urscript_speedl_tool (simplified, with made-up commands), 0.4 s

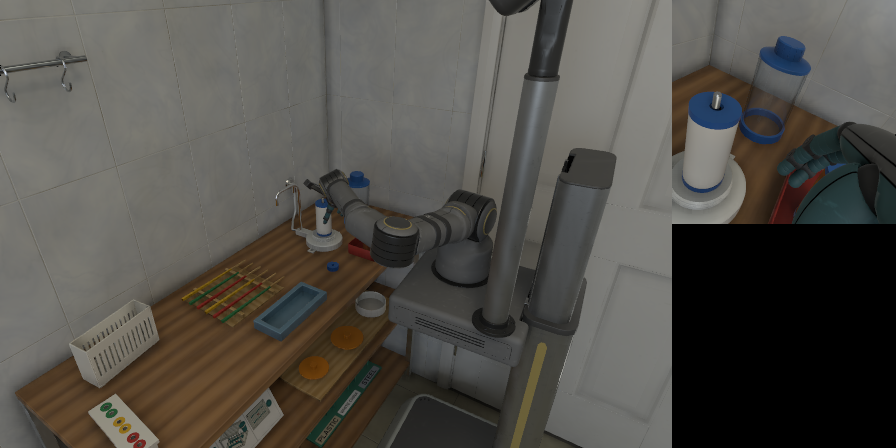R -20 624 1187, -32 91 25, 61 -1 80, 60, tips 13 4 104, 17 76 105, 3 76 106. Base. Camera 783, -1 48 88, 100 2 0

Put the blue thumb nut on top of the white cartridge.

speedl(in_tool([-0.092, -0.066, 0.122, 0.03, -0.62, -0.16]), a=5)
rq_move(104)
set_thumb([0.000, 0.020, 0.000])
set_index([0.000, -0.012, 0.000])
set_middle([0.000, -0.007, -0.002])
set_base([0.000, 0.000, 0.000])
